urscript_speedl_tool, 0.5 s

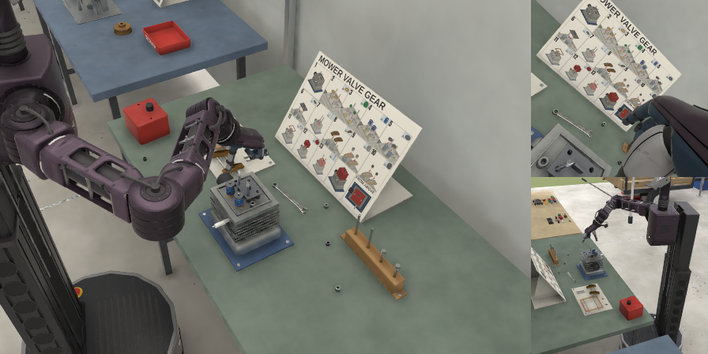R -34 834 903, 2 100 0, 86 -2 50, 61, tips 12 -11 103, 13 89 104, 5 36 62, -9 34 56, -18 33 50. Base. Camera 1080, 1 70 71, 100 -1 0

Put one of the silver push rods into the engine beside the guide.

speedl(in_tool([0.003, -0.006, -0.003, -0.01, 0.00, 0.00]), a=5)
rq_move(64)
set_thumb([0.000, 0.000, 0.000])
set_index([0.000, 0.000, 0.000])
set_middle([0.000, 0.000, 0.000])
set_ring([0.000, 0.000, 0.000])
set_little([0.000, 0.000, 0.000])
set_base([0.019, -0.006, 0.049])
